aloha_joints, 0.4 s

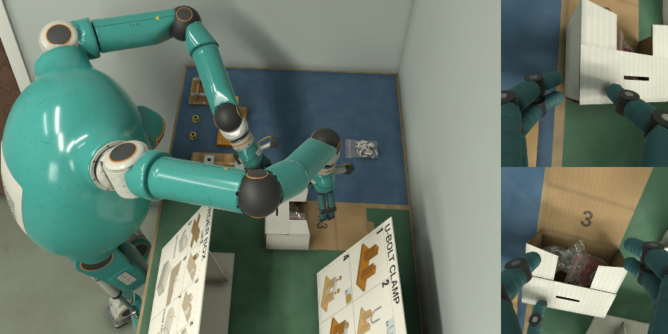R joints 109 82 -111 99 -73 66 -45, 466 -360 116, 1 1 -100, -21 -98 -1, 88, tips 0 -56 146, 12 48 146, -12 50 147. L joints 104 14 -91 93 -117 46 -3, 396 -234 78, 25 -51 -82, -50 -80 34, 45, tips 0 32 146, 12 -30 147, -12 -31 147. Torso joints 472. Base. Camera -184 -1197 1557, 30 55 -78, 88 -48 0
[1.808, 0.243, -1.593, 1.617, -2.049, 0.808, -0.045, 0.36, 0.000, 0.032, 0.146, 0.012, -0.030, 0.147, -0.012, -0.031, 0.147, 1.907, 1.425, -1.942, 1.737, -1.282, 1.149, -0.791, 0.70, 0.000, -0.056, 0.146, 0.012, 0.048, 0.146, -0.012, 0.050, 0.147, 0.472, 0.000, 0.000, 0.000]

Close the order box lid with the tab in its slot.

[1.810, 0.226, -1.606, 1.602, -2.044, 0.824, -0.050, 0.24, 0.000, 0.026, 0.145, 0.012, -0.030, 0.147, -0.012, -0.031, 0.147, 1.857, 1.384, -1.895, 1.598, -1.248, 1.180, -1.152, 0.45, 0.000, -0.042, 0.143, 0.012, 0.029, 0.131, -0.012, 0.030, 0.131, 0.471, 0.000, 0.000, 0.000]
